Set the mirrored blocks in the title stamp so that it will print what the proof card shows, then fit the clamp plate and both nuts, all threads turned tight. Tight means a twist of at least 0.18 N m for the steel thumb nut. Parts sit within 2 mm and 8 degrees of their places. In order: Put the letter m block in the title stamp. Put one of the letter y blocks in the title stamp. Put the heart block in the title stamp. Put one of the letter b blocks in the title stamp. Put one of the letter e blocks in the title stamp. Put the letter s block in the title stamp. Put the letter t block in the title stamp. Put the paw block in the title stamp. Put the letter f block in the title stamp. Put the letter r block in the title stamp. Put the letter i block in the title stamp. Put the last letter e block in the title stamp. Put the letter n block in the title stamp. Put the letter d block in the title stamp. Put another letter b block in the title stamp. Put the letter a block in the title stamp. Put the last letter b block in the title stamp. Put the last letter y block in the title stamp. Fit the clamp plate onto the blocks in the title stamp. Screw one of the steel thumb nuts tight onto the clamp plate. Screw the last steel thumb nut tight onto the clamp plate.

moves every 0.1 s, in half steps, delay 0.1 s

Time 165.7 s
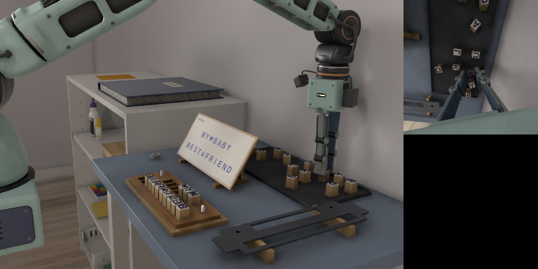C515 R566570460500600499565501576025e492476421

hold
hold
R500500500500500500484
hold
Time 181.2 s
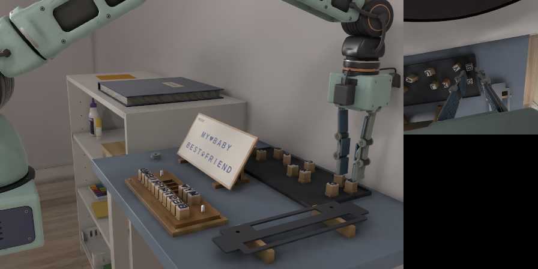C515 R573565442500600499553500416025e492474418

R499502502
R499510502
R502520501
R502526501
R500524500
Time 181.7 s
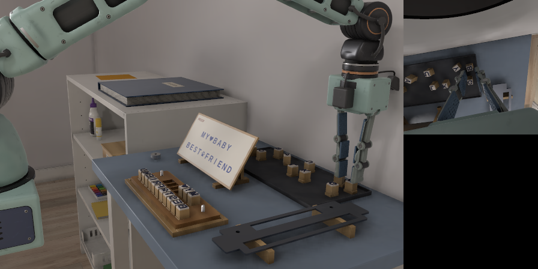C515 R573568442500600499554500416025e493475418

R498516499
R500510500500500500484
hold
hold
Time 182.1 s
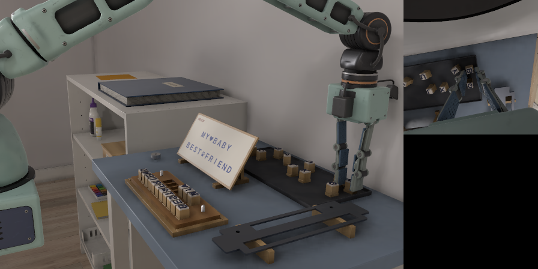C515 R573571442500600499554500416023e493476419

hold
R498494499
R496466499500504500500
R488438499500510500500
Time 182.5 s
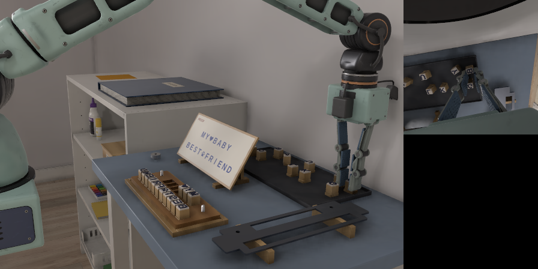C515 R573570442500600499553500415017e492475418

R458430498500526500500
R425438498500544500500
R406446497500554500500
R401454497499554502500
